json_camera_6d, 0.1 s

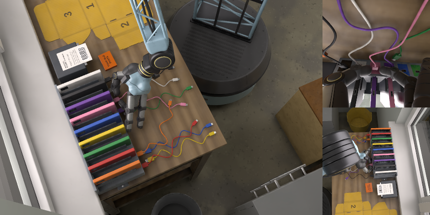R -157 -30 1366, -57 52 64, 44 85 -29, 18, tips 0 -24 158, 30 122 159, 0 18 161, -30 127 155. Camera 2052, 0 -34 -94
{"arm": {"position": [-0.157, -0.030, 1.366], "rotation": [0.693, -0.117, 0.711, 0.444, 0.846, -0.294], "gripper": 0.018, "thumb": [0.000, -0.024, 0.158], "index": [0.030, 0.122, 0.159], "middle": [0.000, 0.018, 0.161], "ring": [-0.030, 0.127, 0.155]}}

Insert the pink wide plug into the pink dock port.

{"arm": {"position": [-0.153, -0.033, 1.358], "rotation": [0.695, -0.110, 0.711, 0.440, 0.847, -0.298], "gripper": 0.021, "thumb": [0.000, -0.025, 0.158], "index": [0.030, 0.121, 0.161], "middle": [0.000, 0.018, 0.161], "ring": [-0.030, 0.127, 0.155]}}
